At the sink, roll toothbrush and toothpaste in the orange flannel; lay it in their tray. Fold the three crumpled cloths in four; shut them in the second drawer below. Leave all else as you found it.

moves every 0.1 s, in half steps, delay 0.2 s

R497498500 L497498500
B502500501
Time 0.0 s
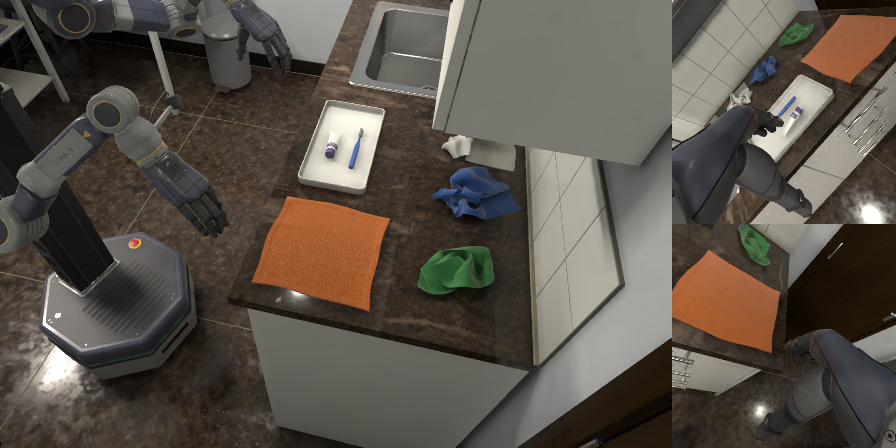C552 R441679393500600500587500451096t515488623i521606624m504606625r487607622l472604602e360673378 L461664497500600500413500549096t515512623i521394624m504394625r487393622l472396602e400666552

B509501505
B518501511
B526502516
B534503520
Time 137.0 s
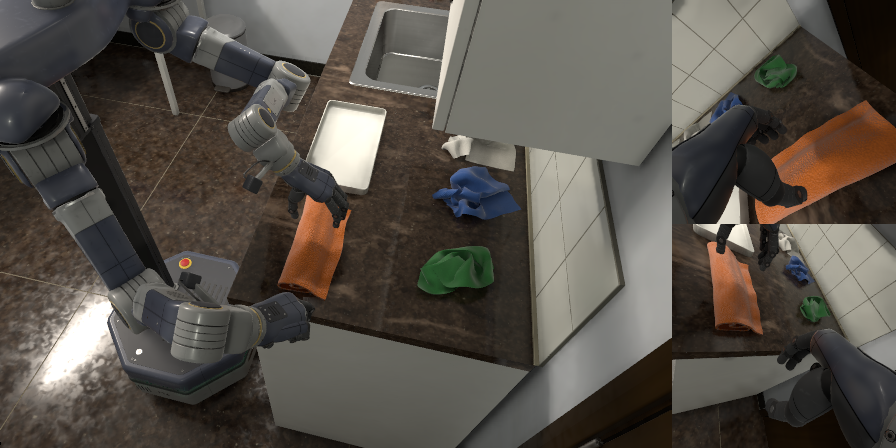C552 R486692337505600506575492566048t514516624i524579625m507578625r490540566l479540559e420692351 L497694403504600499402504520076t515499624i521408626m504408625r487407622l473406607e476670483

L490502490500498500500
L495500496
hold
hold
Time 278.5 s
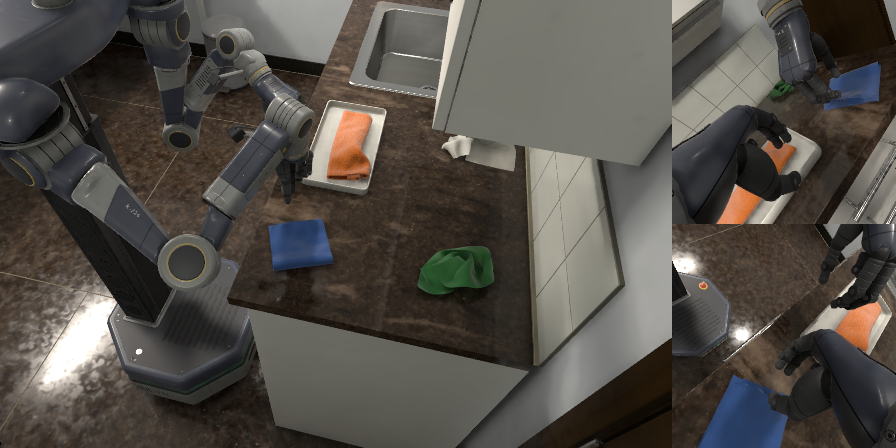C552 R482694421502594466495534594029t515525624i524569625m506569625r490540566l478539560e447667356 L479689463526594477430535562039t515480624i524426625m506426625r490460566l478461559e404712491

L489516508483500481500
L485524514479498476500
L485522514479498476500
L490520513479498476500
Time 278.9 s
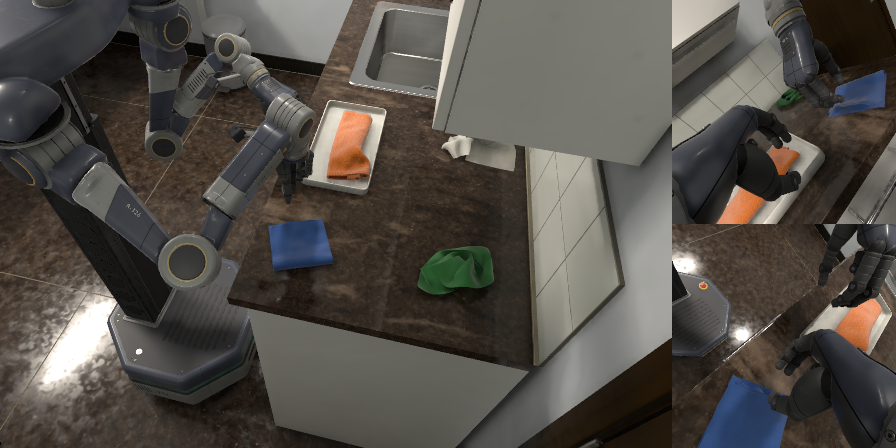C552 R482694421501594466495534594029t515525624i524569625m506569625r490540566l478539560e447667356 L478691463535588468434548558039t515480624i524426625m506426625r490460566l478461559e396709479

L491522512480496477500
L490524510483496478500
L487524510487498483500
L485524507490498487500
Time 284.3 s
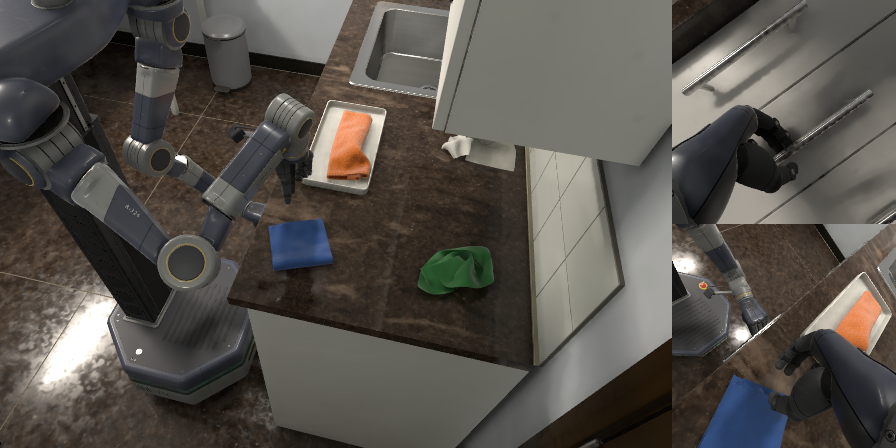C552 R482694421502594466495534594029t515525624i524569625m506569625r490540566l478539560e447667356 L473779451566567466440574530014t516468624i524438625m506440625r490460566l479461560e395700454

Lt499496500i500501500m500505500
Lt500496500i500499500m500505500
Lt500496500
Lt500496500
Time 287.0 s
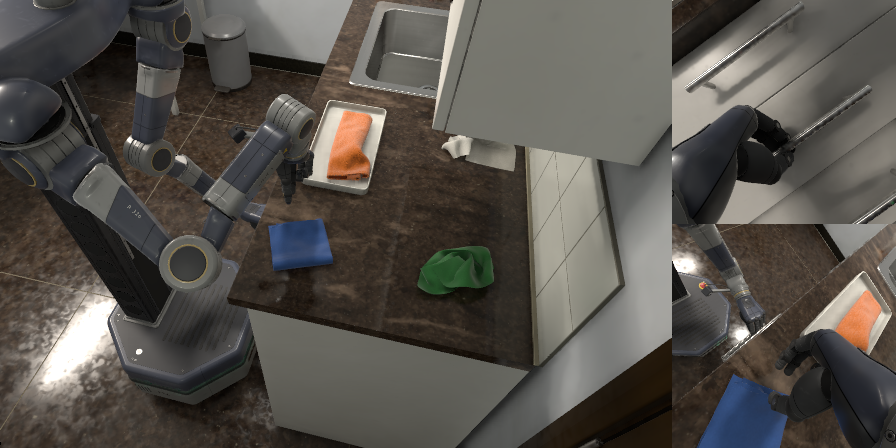C552 R482694421501594466495534594029t515525624i524569625m506569625r490540566l478539560e447667356 L469780452566567467440574530000t517453622i525444624m506456622r490458556l478458551e394701455

L464494505t501467479i494514494m499510493
L465494507
L465494507
L468492504t501467480i494515492
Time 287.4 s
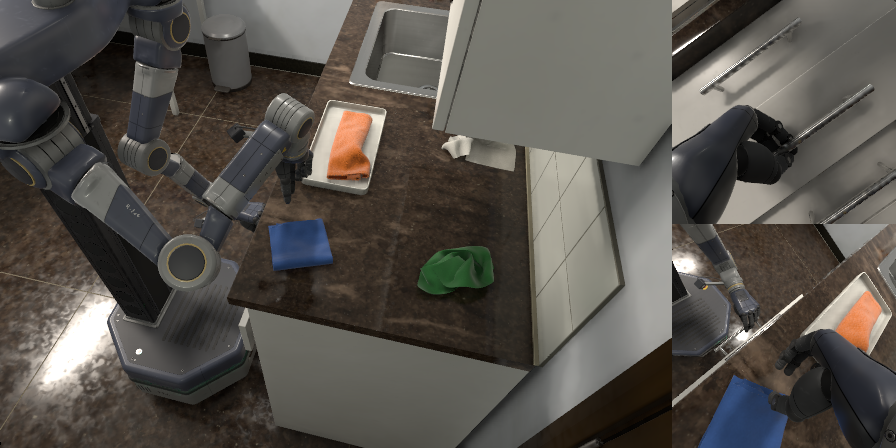C552 R482694421501594466495534594029t515525624i524569625m506569625r490540566l478539560e447667356 L462780454566567466440574529000t517454622i526447624m505460619r490457556l478458551e392700455

L474492505
L481494502
hold
hold
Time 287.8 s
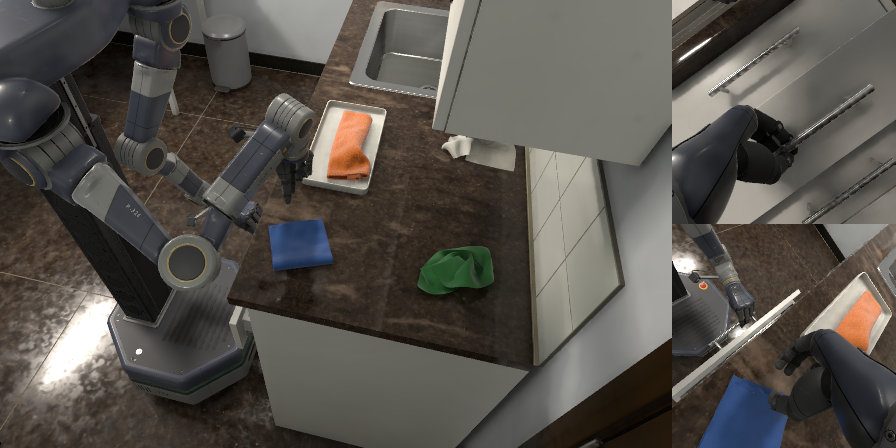C552 R482694421501594466495534594029t515525624i524569625m506569625r490540566l478539560e447667356 L456780455566567466440574529000t516454622i526448623m505460619r490457556l478458551e390700455

hold
L486492501
L475492504
L464492505
L456492508
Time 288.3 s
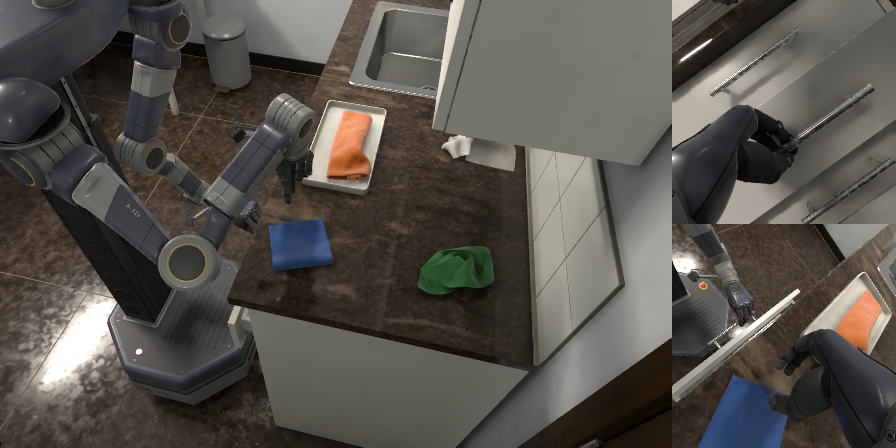C552 R482694421501594466495534594029t515525624i524569625m506569625r490540566l478539560e447667356 L455780455566567466440574529000t516454622i526448623m505460619r490457556l478458551e390699455

L449492509
L444494510t500467480i493516493m499509494e489496498
L440494511e487496500
L436492511e482496503
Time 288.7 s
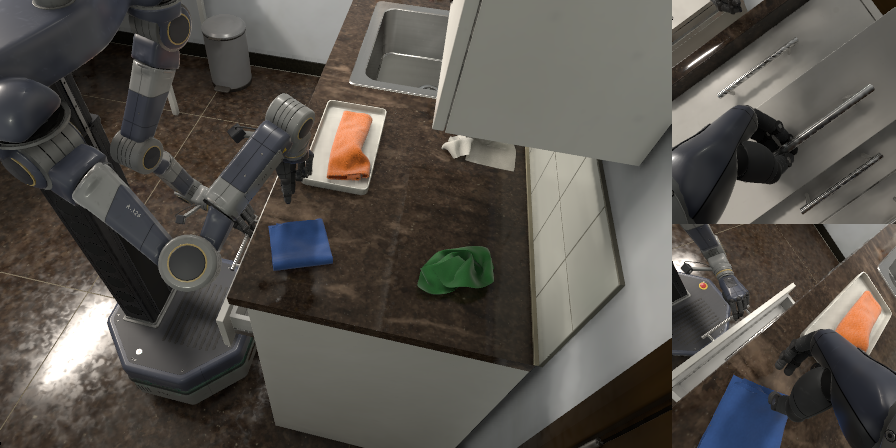C552 R482694421501594466495534594029t515525624i524569625m506569625r490540566l478539560e447667356 L449780457566567466440574529000t516454622i526448623m505460619r490457556l478458551e388699455

L433494511
L433494511
L434494510
L434494510
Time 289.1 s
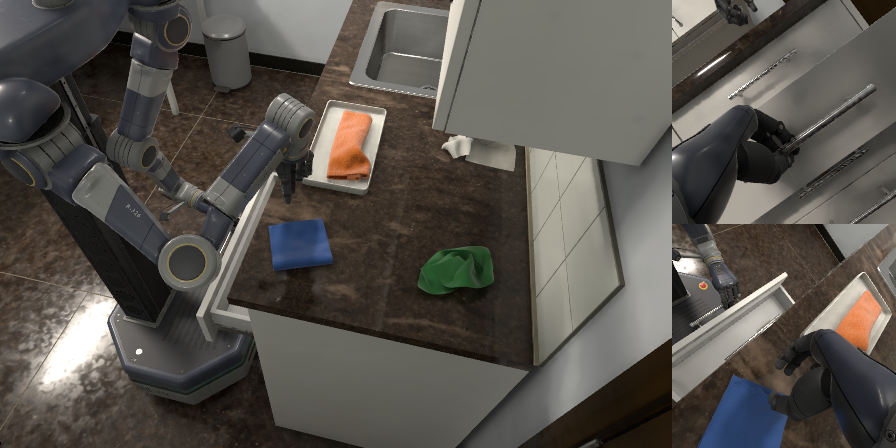C552 R482694421501594466495534594029t515525624i524569625m506569625r490540566l478539560e447667356 L435780460567567467440575529000t516454622i528449623m505461619r490457556l478458551e385699457

L439494509i492516492e487500510
L443494508e496502508
L450494508i494517491m499507495e500504507
L455492507t506465477i497520489m499508495e502504506
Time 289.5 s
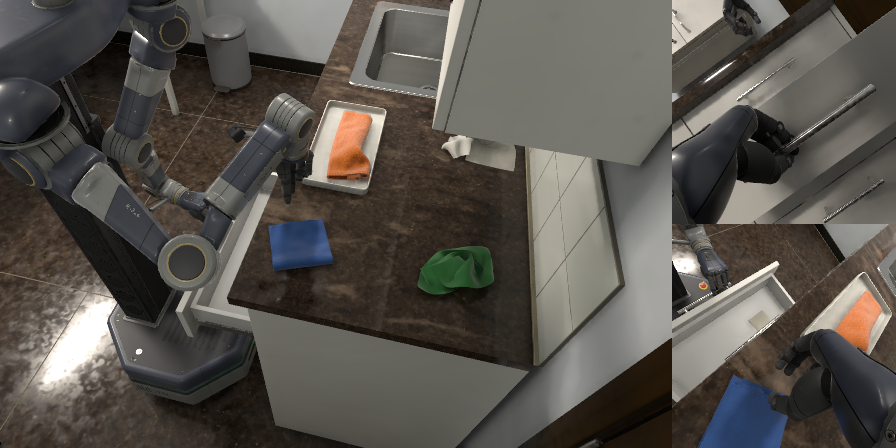C552 R482694421501594466495534594029t515525624i524569625m506569625r490540566l478539560e447667356 L422780462567567466440575529000t516454622i526448624m505461619r490457556l478458551e381699460

L464492505e501502504
L472492503e498500501
L481492502i496518490e498498497
L489492498
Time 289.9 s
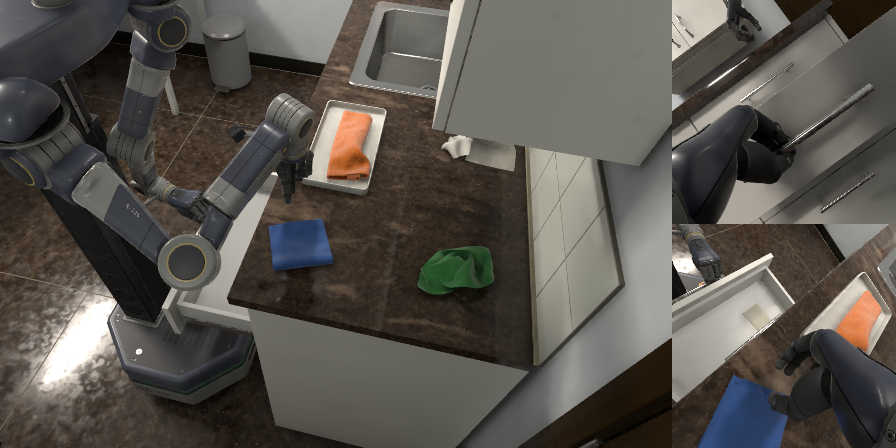C552 R482694421501594466495534594029t515525624i524569625m506569625r490540566l478539560e447667356 L414780464566567466440574530000t516454622i523448624m505461619r490457556l478458551e382701463

hold
Li496519490
Lt504472484i497514492m499506496
L492492499t501490496i499505498m500502499
L490490500t500501500i501500500m500499500
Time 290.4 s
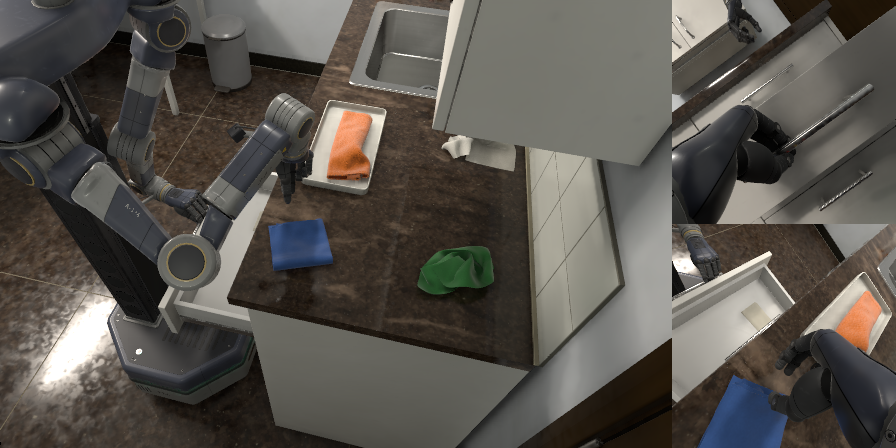C552 R482694421501594466495534594029t515525624i524569625m506569625r490540566l478539560e447667356 L412780464566567466440574530000t516454622i523448624m505461619r490457556l478458551e382701464

L490488500500500500500t500502500i502500500m500498500
L488488504t500502500i501497500m500497500
L483484508501504502500t500502499i500496500m500495500
L477480510504508505500t498512500i501487501m501479503r500501504l500502504e500492480
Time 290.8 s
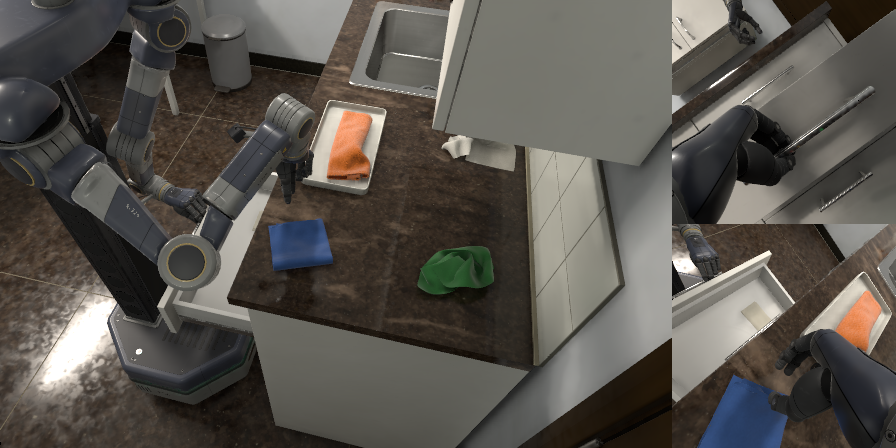C552 R482694421501594466495534594029t515525624i524569625m506569625r490540566l478539560e447667356 L412780464566567466440575530000t517458623i522446624m505460620r490457556l478458551e382701463

L477474513506510508500t498522499i501479501m501465502l500501503e509492473
L480470513506512511500t498531498i501473501m502461499r500502507l501502505e511490469
L488470514507512512500t499533499i501472501m501467501r500501503l501501502
L497468515508514511500t500527500i500472499m500475501r500500502l500500502
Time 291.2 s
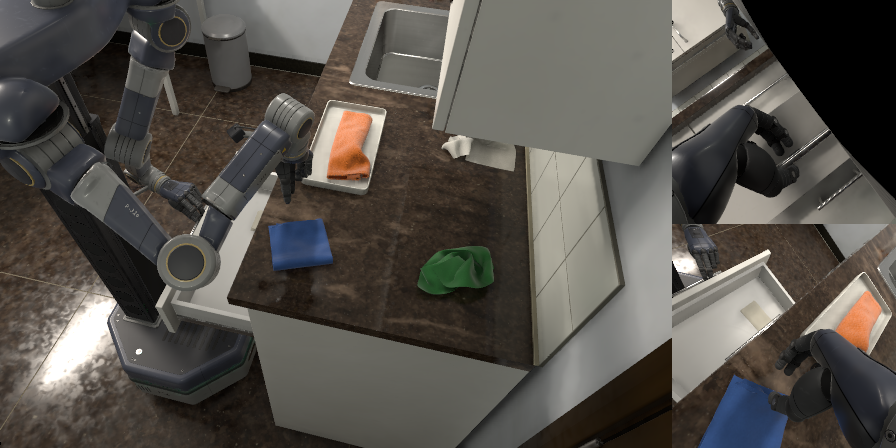C552 R482694421502594466495534594029t515525624i524569625m506569625r490540566l478539560e447667356 L407775466561570464440571536033t515477624i523429625m506431624r490458559l478459554e382699460

L502462519510514513500t501517500i500480499m500481502r500500502l501501503e491476469
L504456522510514513500t500509499i500489498
L507452525510512513500t500503499m499491500r500500502l501501503
L509450528510510513500m499491500r500500502e487478480
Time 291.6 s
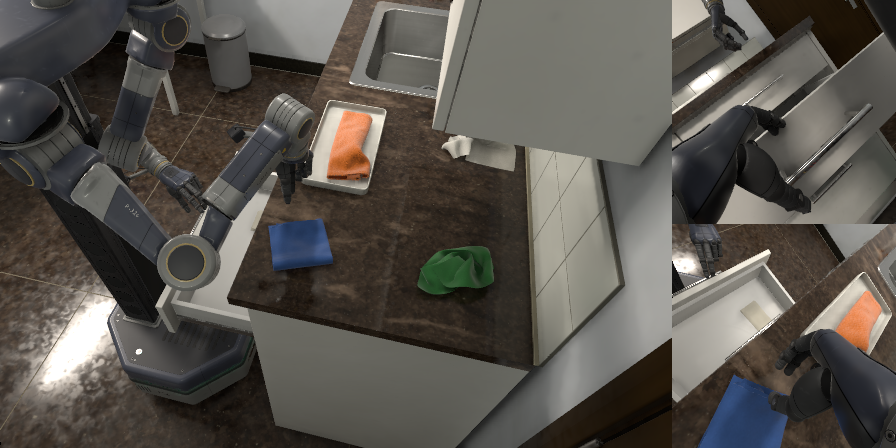C552 R482694421502594466495534594029t515525624i524569625m506569625r490540566l478539560e447667356 L406767470550578463437562547096t515510624i524395625m507401625r490459563l479461557e382695453

L507450530510508513500m499497500
L507448532510506510500m500501500
L511448534507502510500m500502500
L519446538506498508500m500501500e496494495
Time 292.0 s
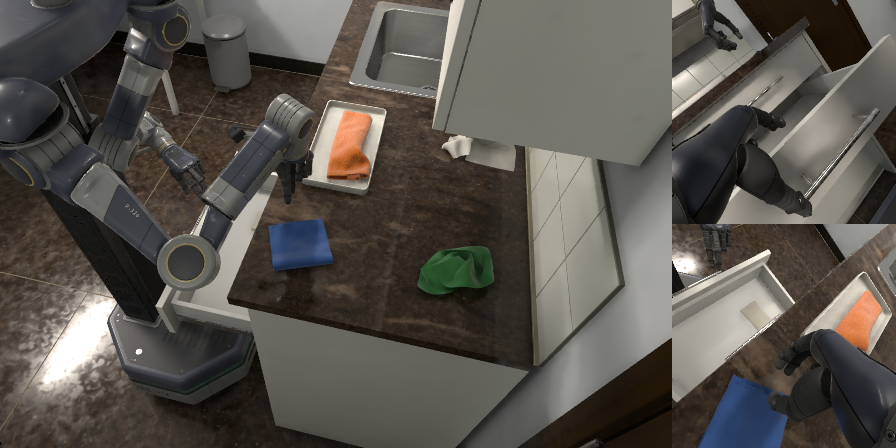C552 R482694421501594466495534594029t515525624i524569625m506569625r490540566l478539560e447667356 L407756476538586466436551557096t515512623i524397625m506392625r490459565l479461559e379690448

L530442543506494508500e496498498
L538440546507492510500e500504503
L546438550508490507500e504510509
L552438551508490507500e505516516
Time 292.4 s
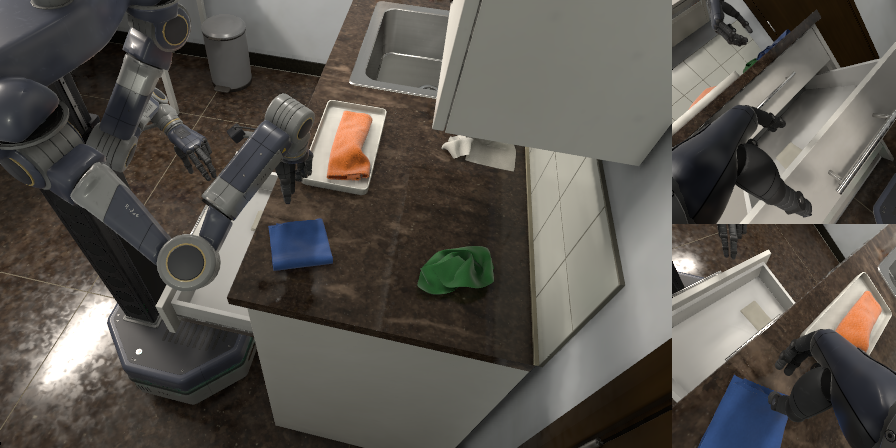C552 R482694421502594466495534594029t515525624i524569625m506569625r490540566l478539560e447667356 L413744485532590471431543558096t515512623i524397625m506394625r490459565l479461559e379689447

L556440550505488506500e505522524
L558440546504488505500e506524531
L557440542502488503500e508526534
L554444537501488502500e506526538
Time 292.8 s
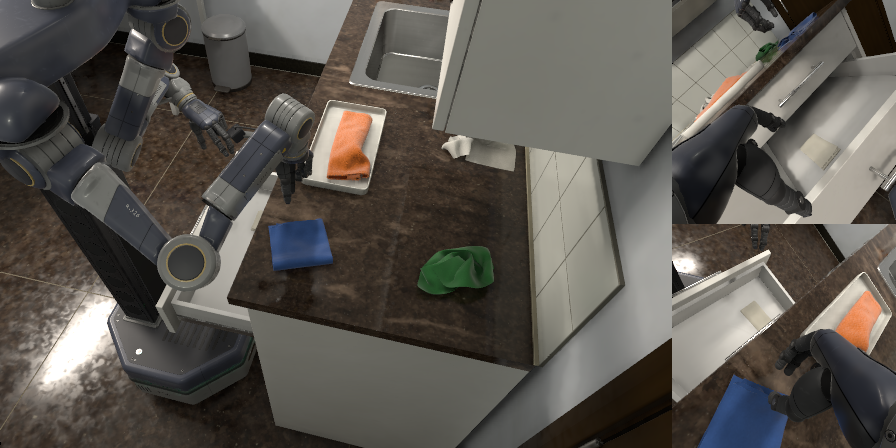C552 R482694421502594466495534594029t515525624i524569625m506569625r490540566l478539560e447667356 L425731497529593478424536554096t515512623i524397625m506394625r490459565l479461559e380693451

L553446533502488499500e503526540
L552446528502488499500e504524542
L552446526500488500500e510526546
L555446523500488500500e522528551
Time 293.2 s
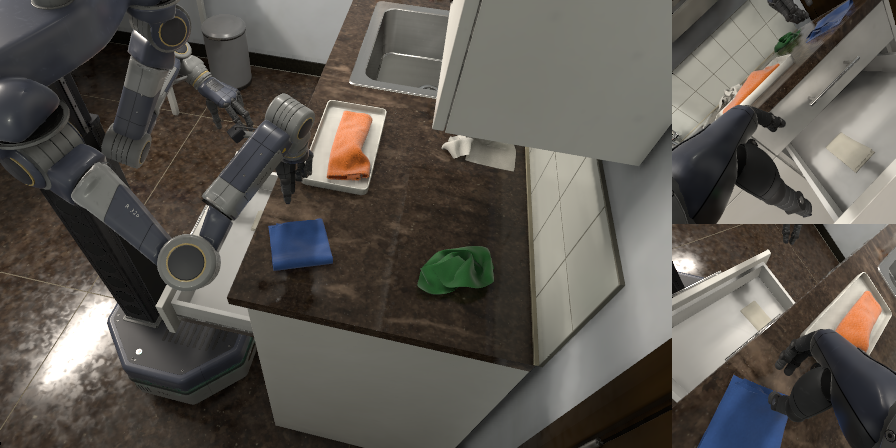C552 R482694421502594466495534594029t515525624i524569625m506569625r490540566l478539560e447667356 L437718505529594482419534547096t515512623i524397625m506394625r490459565l479461559e381699459

L557446522499488498500
L559446521499488498500
L559448518500488500500
L561452514500488500500
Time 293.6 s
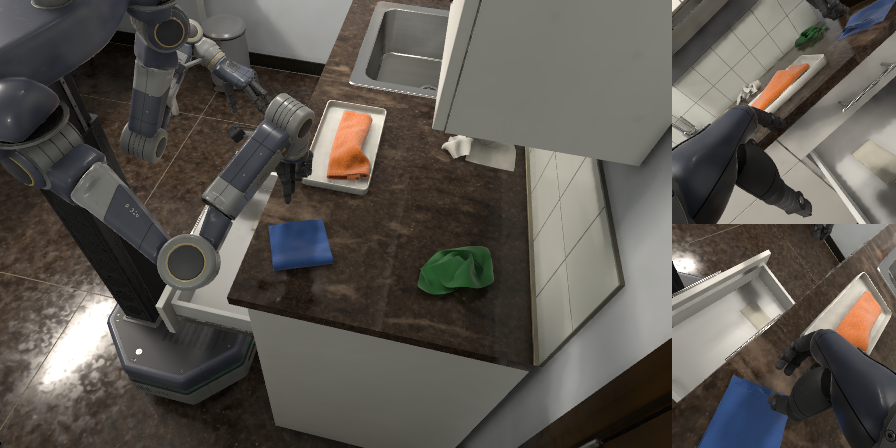C552 R482694421502594466495534594029t515525624i524569625m506569625r490540566l478539560e447667356 L448708509531594485415534541096t515512623i524396625m506394625r490459565l479461559e386705471

L563456513500488500500
L561462511502488499500
L562468508500488497500
L562472508500490497500
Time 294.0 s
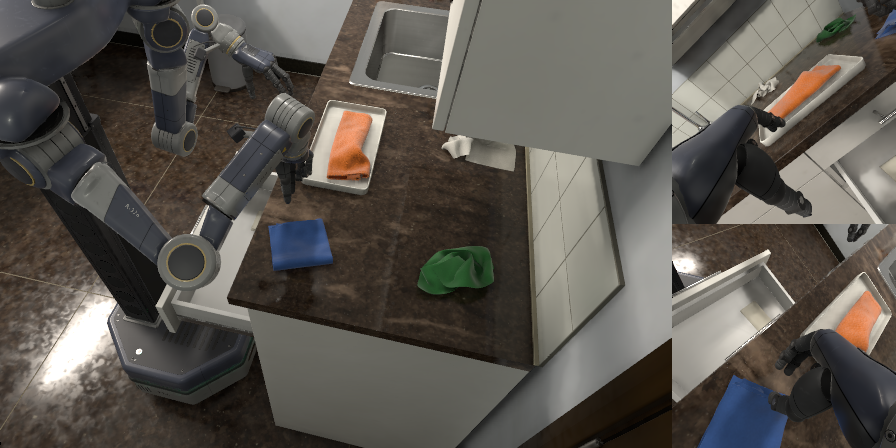C552 R482694421502594466495534594029t515525624i524569625m506569625r490540566l478539560e447667356 L464696513531594488412534532096t515512623i524396625m506394625r490459565l479461559e402711483

L565478506502490499500
L568482503502490499500
L572484503500492497500
L577484502501492494500
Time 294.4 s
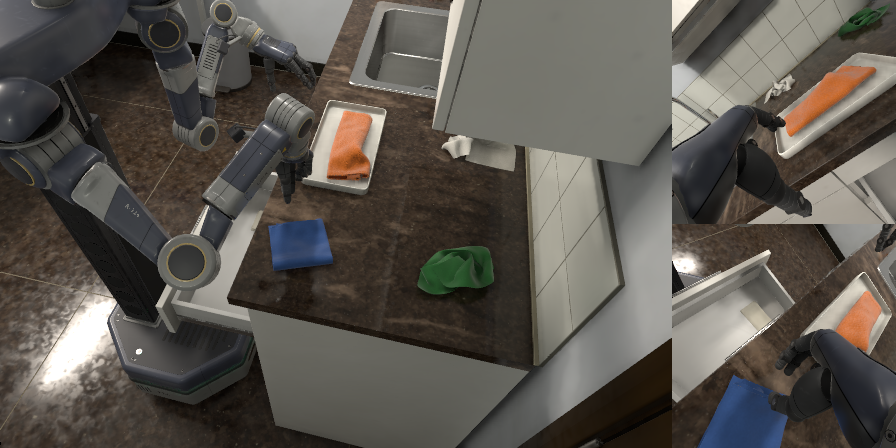C552 R482694421502594466495534594029t515525624i524569625m506569625r490540566l478539560e447667356 L477691515533594490410534526096t515512623i524396625m506394625r490459565l479461559e414712490

L581486501501490494500
L584486498501490494500
L586486497500492493500
L589488498500492493500
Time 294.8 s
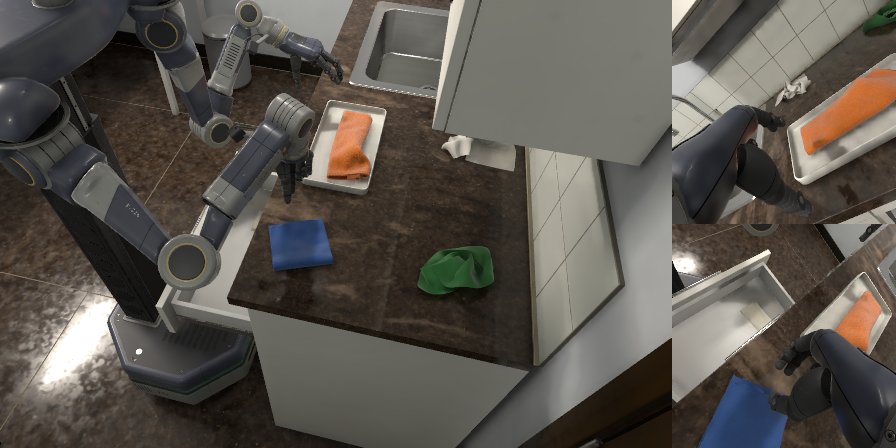C552 R482694421502594466495534594029t515525624i524569625m506569625r490540566l478539560e447667356 L495688516535593493409536520096t515512623i524396625m506394625r490459565l479461559e424710493

L589488498500492493500
L586488497500490493500
L585490496500492493500
L582492495500492493500
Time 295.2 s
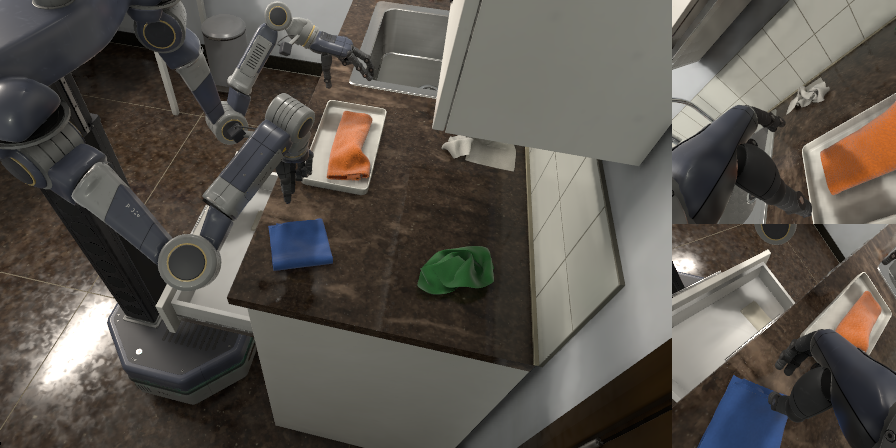C552 R482694421502594466495534594029t515525624i524569625m506569625r490540566l478539560e447667356 L518685515540591495409540513096t515512623i524396625m506394625r490459565l479461559e434707494

L578492496500492493500
L575492496500494493500
L569494495500494493500
L562496495500494493500
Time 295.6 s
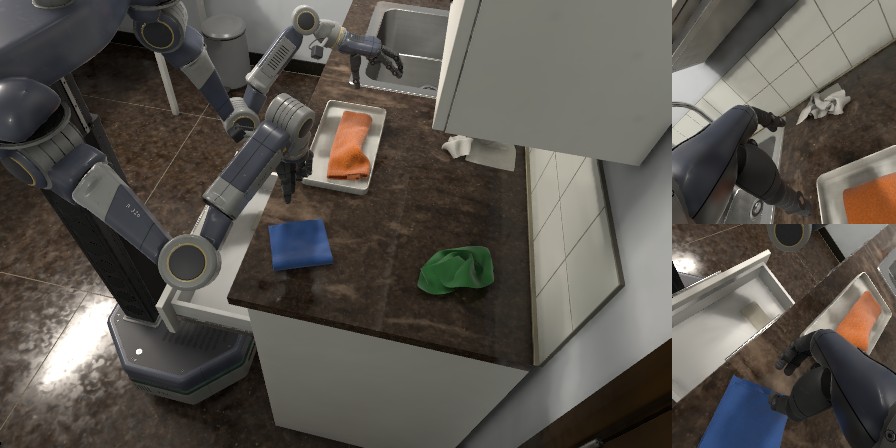C552 R482694421502594466495534594029t515525624i524569625m506569625r490540566l478539560e447667356 L537683514544590497411544508096t515512623i524396625m506394625r490459565l479461559e443704494

L552496496500494493500
L545496496500496493500
L536498495
L526498495500498497500
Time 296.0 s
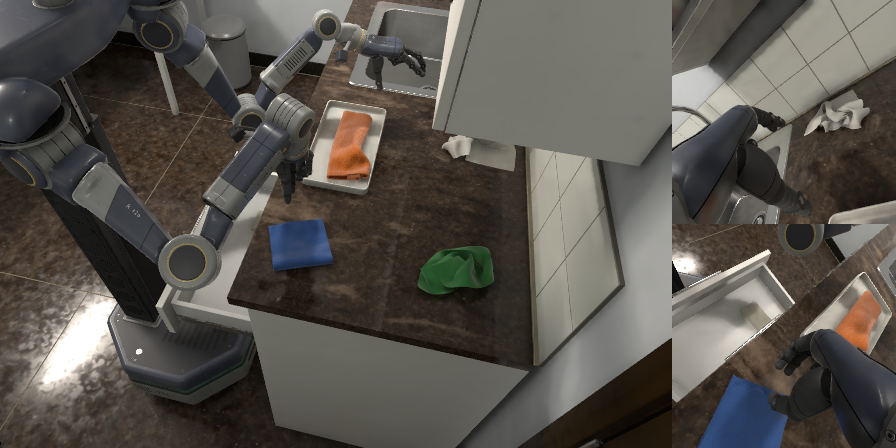C552 R482694421502594466495534594029t515525624i524569625m506569625r490540566l478539560e447667356 L550682513548587498413549504096t515512623i524396625m506394625r490459565l479461559e449700493

L513498497
hold
hold
hold
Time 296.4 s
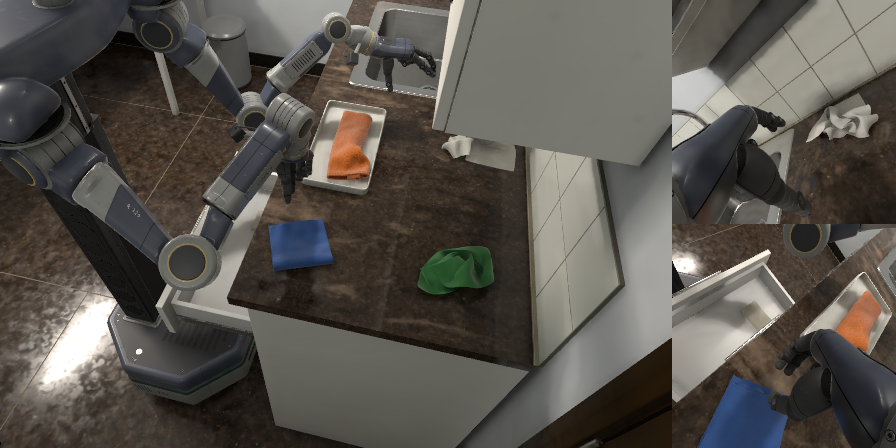C552 R482694421502594466495534594029t515525624i524569625m506569625r490540566l478539560e447667356 L556682513550587498413550503096t515512623i524396625m506394625r490459565l479461559e452698493

hold
hold
L496498498
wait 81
R498498497502504499500
R501498494502508499500
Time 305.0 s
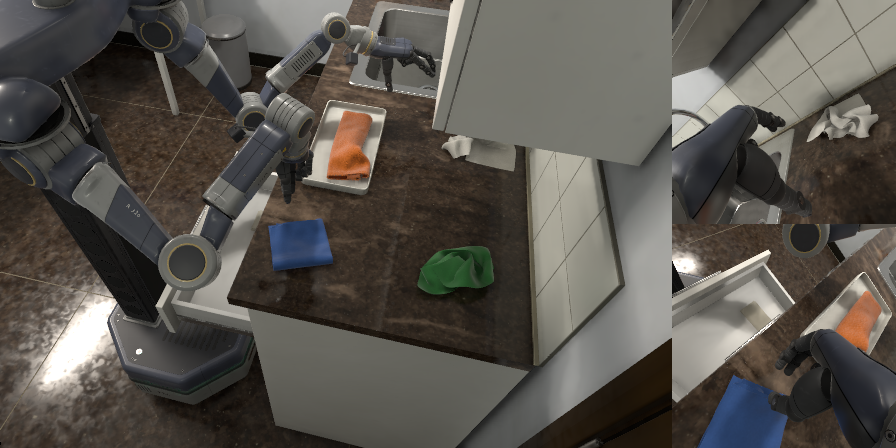C552 R482694421502594466495534594029t515525624i524569625m506569625r490540566l478539560e447667356 L555682513550587498413550503096t515512623i524396625m506394625r490459565l479461559e452698493

R501498492500510500500
R501498492500512500500
R501498492502516499500
R501498492502518499500t500499500i500501500m500501500
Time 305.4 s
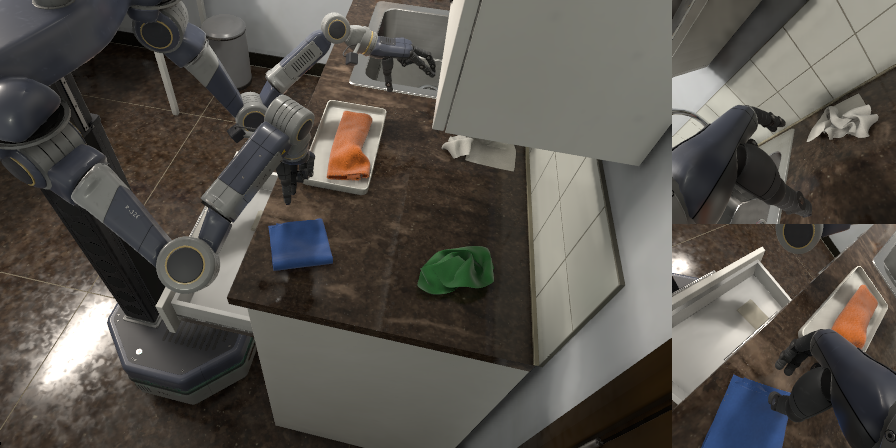C552 R482693420500594466501534594029t515525624i524569625m506569625r490540566l478539560e446667355 L555682513550587498413550503096t515512623i524396625m506394625r490459565l479461559e452698493

R501498492502518499500
R503498490502518499500
R503498488502520499500
R503498488503522500500
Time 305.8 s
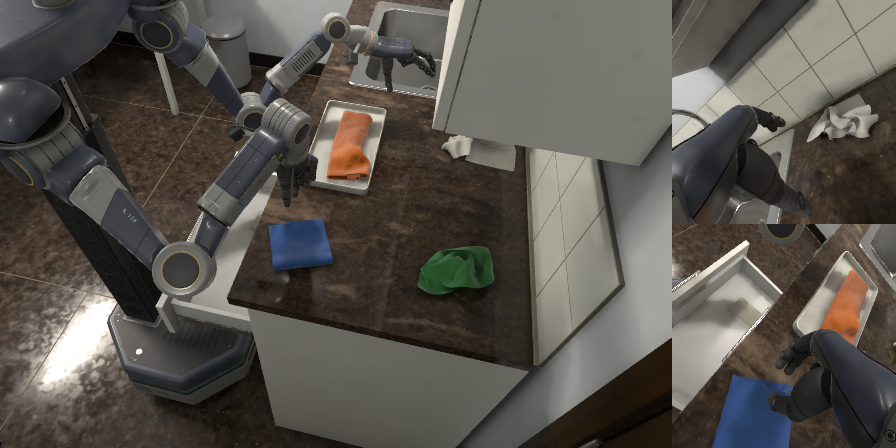C552 R483693418496594467514533593031t515524624i524570625m506570625r490540566l478539560e445668354 L555682513550587498413550503096t515512623i524396625m506394625r490459565l479461559e452698493

R503498488503524500500
R503496488502524499500
R503496488500524497500
R502498486502526499500
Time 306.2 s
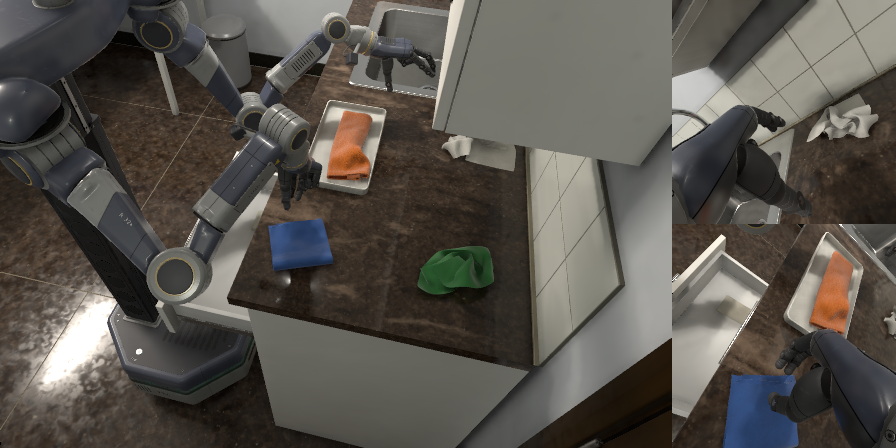C552 R484693416490595470530531590031t515524624i524570625m506570625r490540566l478539560e443670352 L556682513550587498413550503096t515512623i524396625m506394625r490459565l479461559e452698493

R503498485502526499500
R503498485502528499500
R503498485502528499500e492500489
R503498485502528499500
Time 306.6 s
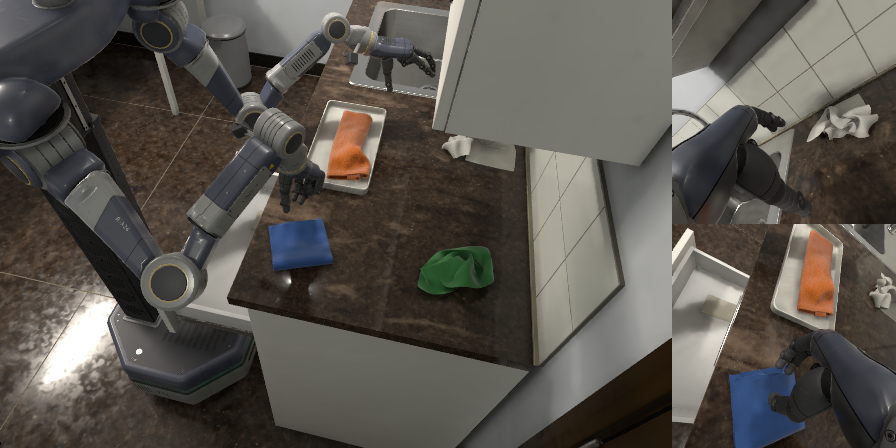C552 R485693413486595473545530584031t515524624i524570625m506570625r490540566l478539560e441671350 L555682513550587498413550503096t515512623i524396625m506394625r490459565l479461559e452698493

R503498485502528499500
R505498486502528499500t500499500i500501500m500501500
R505498486502530499500
R503498485502530499500
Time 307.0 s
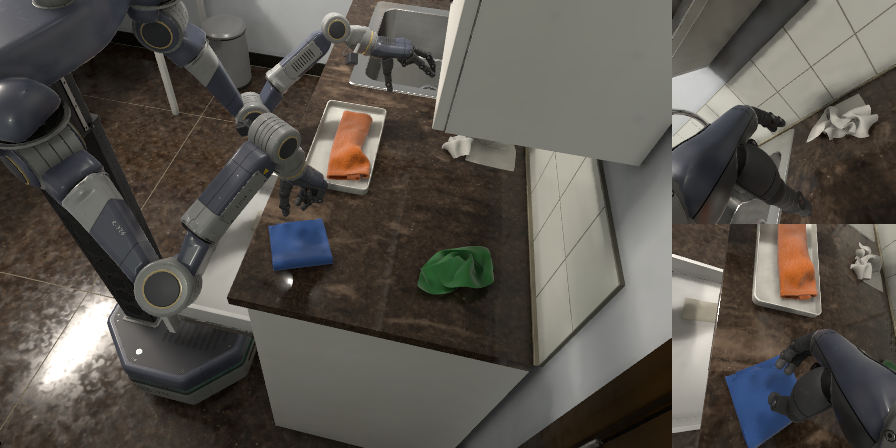C552 R486692410481596479565528571031t515524624i524570625m506570625r490540566l478539560e439672348 L555682513550587498413550503096t515512623i524396625m506394625r490459565l479461559e452698493

R502498486502530499500
R502498486502528499500
R502498486500528500500
R502498486500528500500
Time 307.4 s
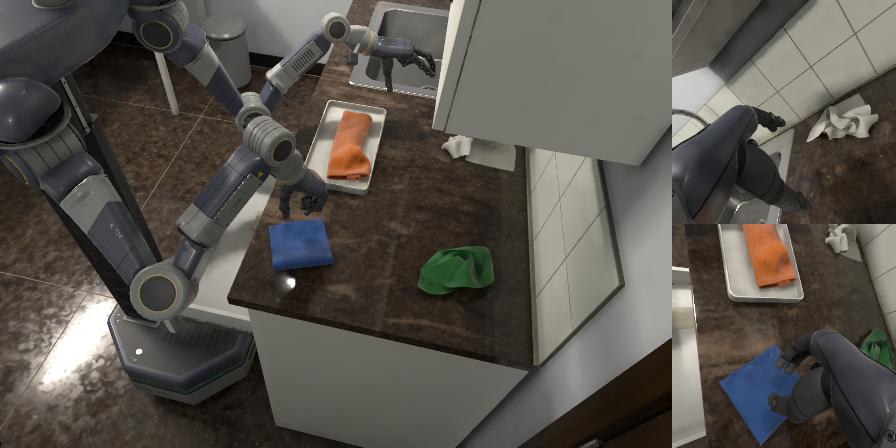C552 R487692407478596484578527556033t514523624i524571625m506571625r490540566l478539560e437674347 L555682513550587498413550503096t515512623i524396625m506394625r490459565l479461559e452698493

R503498488500528497500
R502498486500528497500e496498495
R500500487500526500500
R500500487500526500500
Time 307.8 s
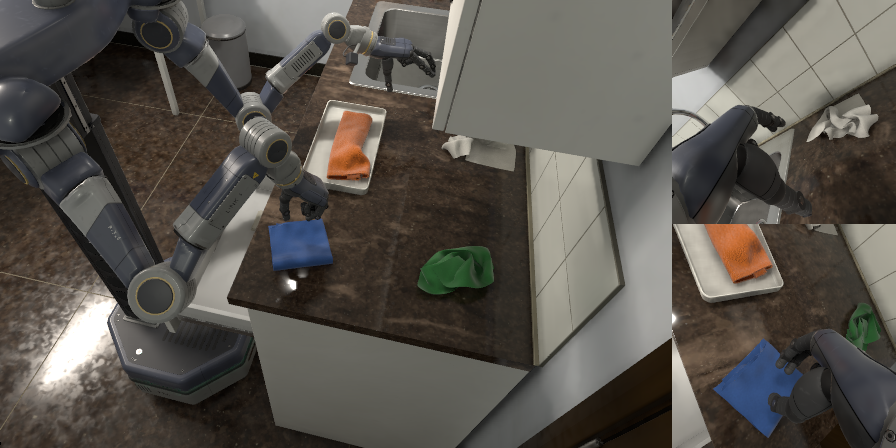C552 R488692404476597491590526536033t514523624i524571625m506571625r490540566l478539560e436675347 L556682513550587498413550503096t515512623i524396625m506394625r490459565l479461559e452698493

R500498490500526500500 L497498500
R500498490499524498500
R501500492499524498500
R501500492500524500500
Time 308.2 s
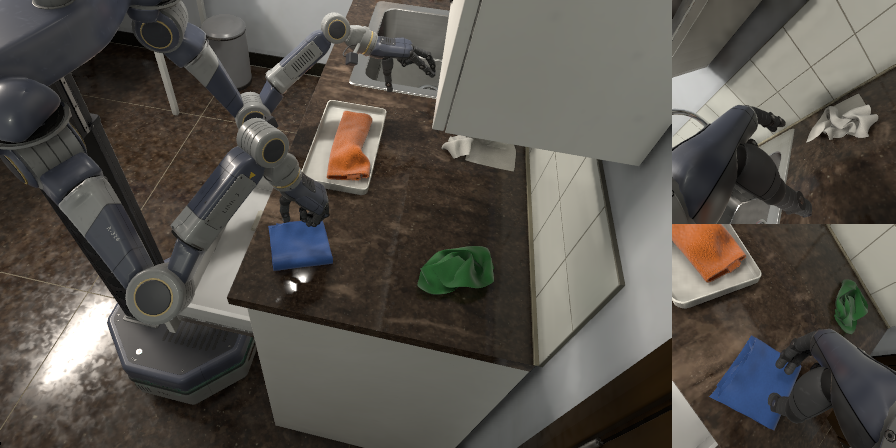C552 R489692402474597496595526517033t514523624i524571625m506571625r490540566l478539560e435675346 L555682513550587498413550503096t515512623i524396625m506394625r490459565l479461559e452698493

R500500490499524498500
R499502488499526498500
R498502491499526498500e503496500
R498500491499526498500e505486494
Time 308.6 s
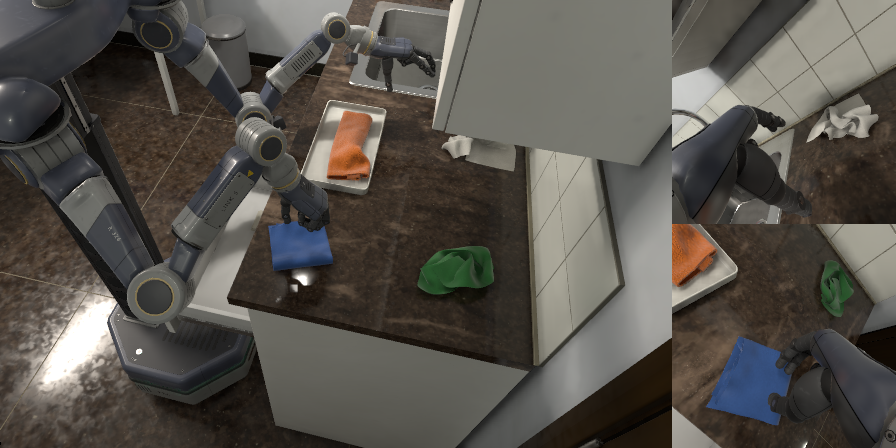C552 R489692400475597500597525499033t514523624i524571625m506571625r490540566l478539560e435676347 L555682513550587498413550503096t515512623i524396625m506394625r490459565l479461559e452698493

R500500490498528497500e506478488
R500504490496528498500e506474485
R500504490499528498500e507474487
R498504491499528498500e507472487
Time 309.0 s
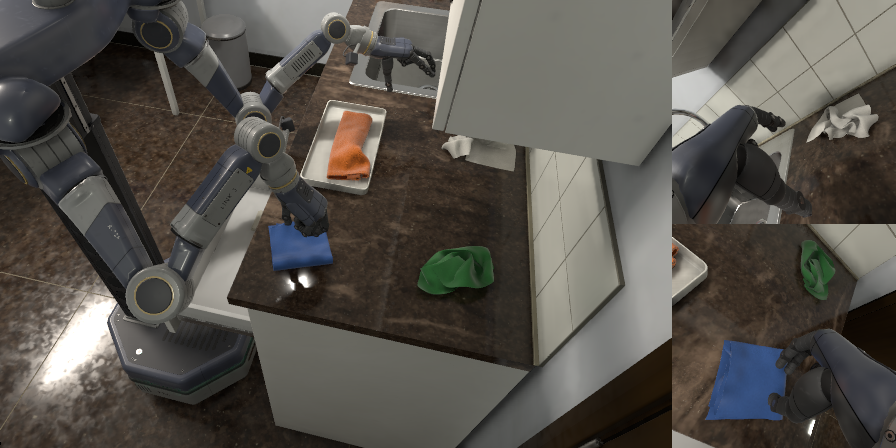C552 R490693398477597504595523478033t514523624i524571625m506571625r490540566l478539560e436674346 L555682513550587498413550503096t515512623i524396625m506394625r490459565l479461559e452698493

R498502491498530497500e507474490
R497502490498530497500e507472490
R497504490498528497500e508476494
R500506490498528497500e509474496
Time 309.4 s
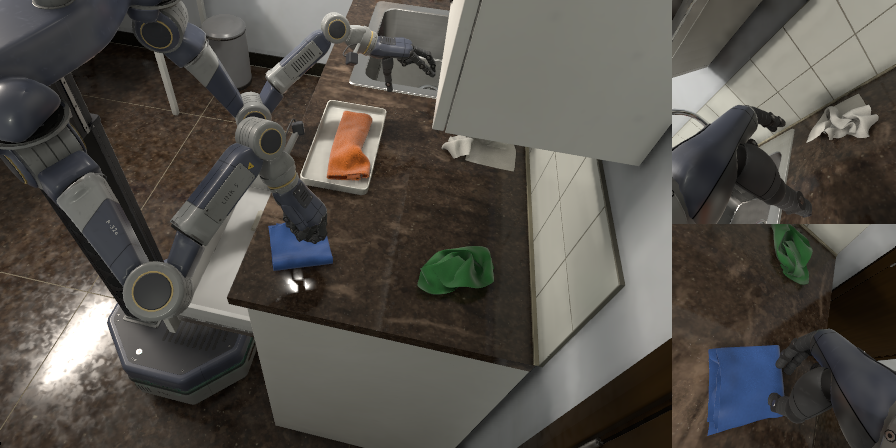C552 R490694396479598507589522459033t514523624i524571625m506571625r490540566l478539560e437668343 L555682513550587498413550503096t515512623i524396625m506394625r490459565l479461559e452698493

R498506491498528497500e510474497
R498504491496528498500e513470497
R500504493496528498500e514468499
R500506493498528497500e512470499
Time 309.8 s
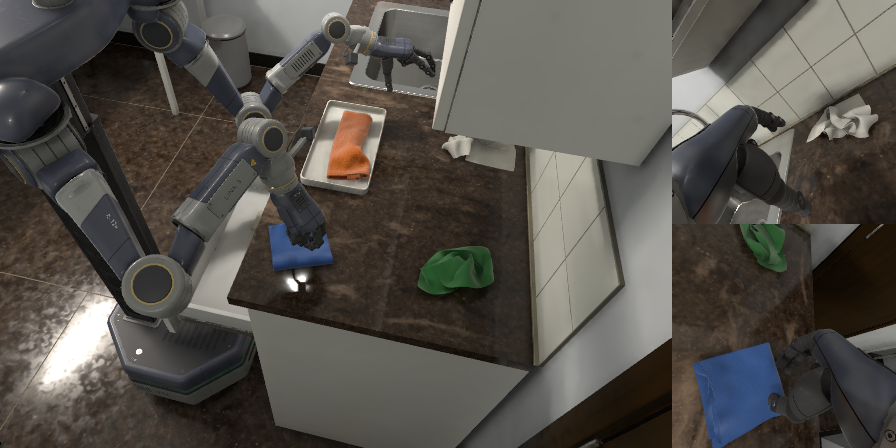C552 R490696394484598510576519438033t514523624i524571625m506571625r490540566l478539560e439662341 L555682513550587498413550503096t515512623i524396625m506394625r490459565l479461559e452698493

R497506492498526497500e510474500
R497504492498526497500e510472500
R498504494498526497500e512474506
R498504494498524497500e512474506
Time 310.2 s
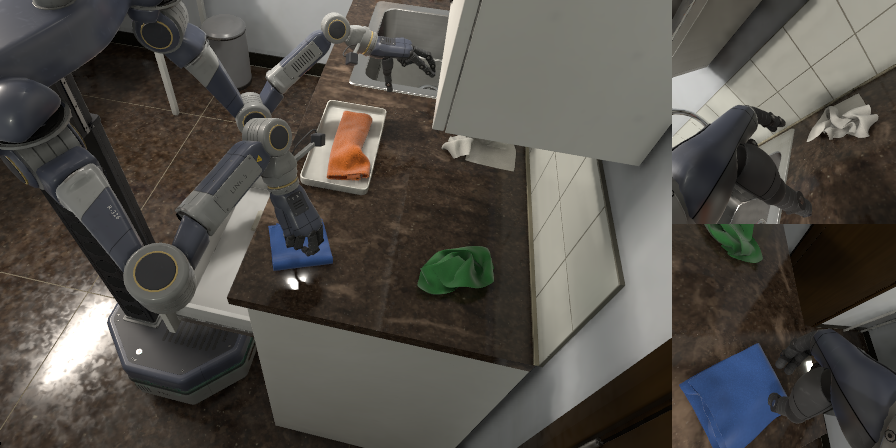C552 R491697392488599510562516423033t514523624i524571625m506571625r490540566l478539560e441656341 L555682513550587498413550503096t515512623i524396625m506394625r490459565l479461559e452699493

R498506494498524497500e511472504
R500506493499522498500e510474507
R498504494499520498500e510472507
R496504495498520497500e512472509
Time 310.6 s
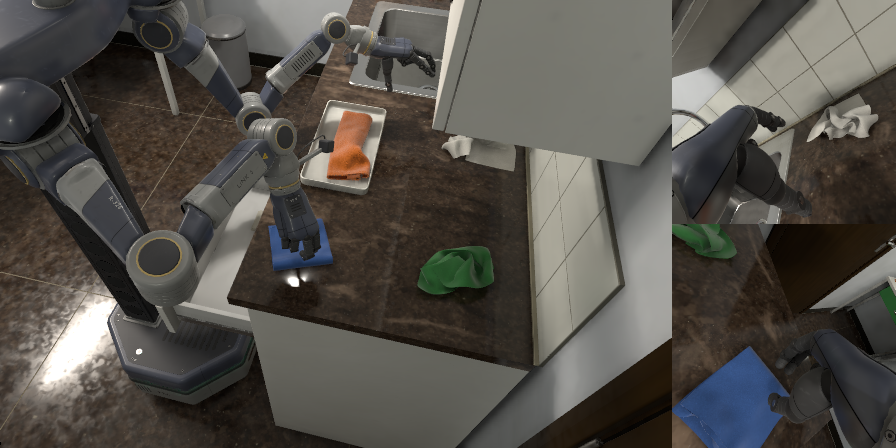C552 R491698391492599511547513412033t514523624i524571625m506571625r490540566l478539560e444650342 L555682513550587498413550503096t515512623i524396625m506394625r490459565l479461559e452698493

R498504494498520497500e509476506
R498502494499516498500
R498500497500510500500
hold
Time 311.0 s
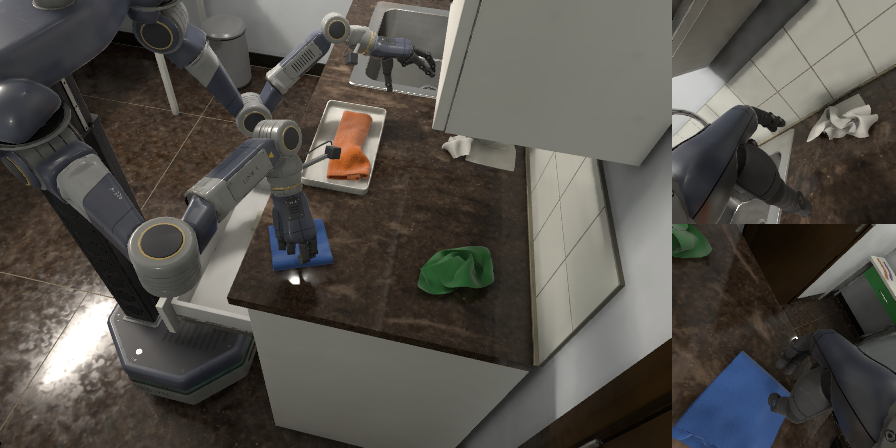C552 R491700390496599510533511406033t514523624i524571625m506571625r490540566l478539560e446644343 L555682513550587498413550503096t515512623i524396625m506394625r490459565l479461559e452699493

R497500500
hold
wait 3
R497500500499506498500e505490506
R498502497497512500500e507484510
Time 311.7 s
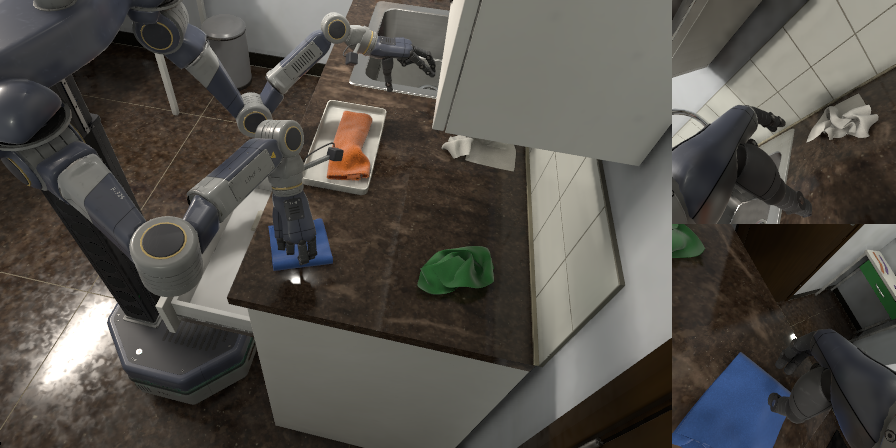C552 R491700390496599510530511405033t514523624i524571625m506571625r490540566l478539560e446644343 L555682513550587498413550503096t515512623i524396625m506394625r490459565l479461559e452699493

R498504497497512500500e506484508 Le502498496
R498504497499510498500e505484504
R499500498499508498500 Le504502499
R499498498499506498500
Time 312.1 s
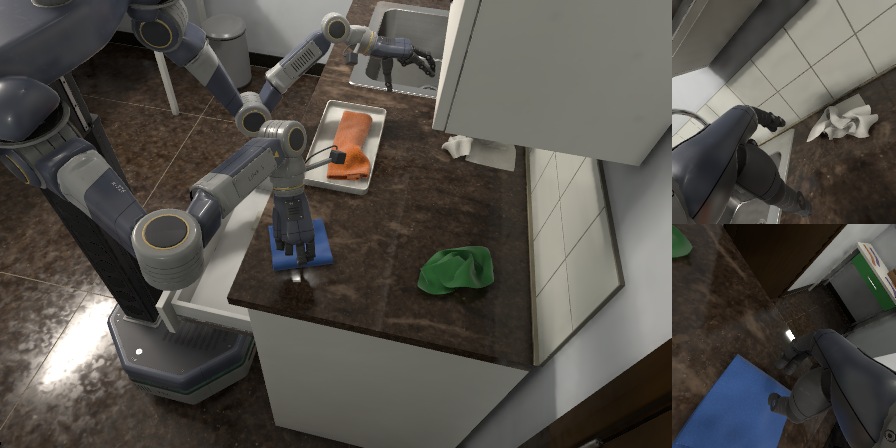C552 R491701389497600509523509403033t514523624i524571625m506571625r490540566l478539560e447641344 L555682513550587498413550503096t515512623i524396625m506394625r490459565l479461559e452698492

R496500498499504498500e502492503
hold
hold
hold
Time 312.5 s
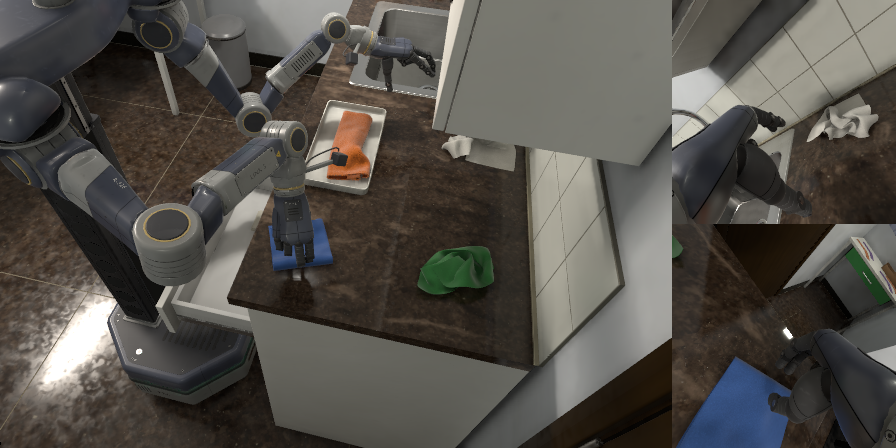C552 R491701389499600508519508402033t514523624i524571625m506571625r490540566l478539560e448639345 L555682513550587498413550503096t515512623i524396625m506394625r490459565l479461559e452698492

hold
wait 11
R497508500e502496503
R499516498e502492503
R499522498e505490506
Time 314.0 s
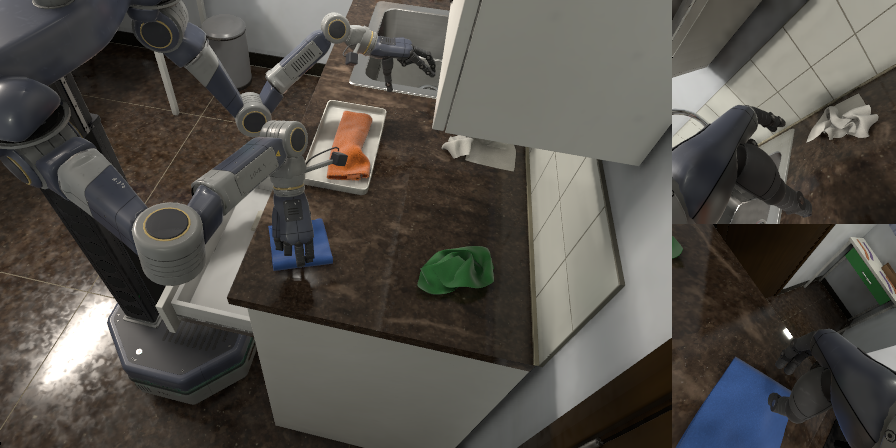C552 R491701389498600508519508402033t514523624i524571625m506571625r490540566l478539560e448639345 L555682513550587498413550503096t515512623i524396625m506394625r490459565l479461559e452698492

R499528498497500500500e506496508
R499528498
R499526498
R497520500499500498500
